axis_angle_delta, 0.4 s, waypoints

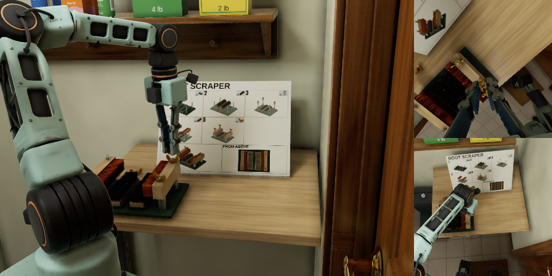R 483 147 995, 0 -1 -100, -14 -99 1, 16. Base. Camera -364 -527 1414, 78 52 -35, 54 -84 -5

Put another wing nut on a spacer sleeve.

position: -4.8 7.6 -1.0; rotation: 0.01 0.01 1.00 41.5; gripper: 0.8
base: 0.0 0.0 0.0
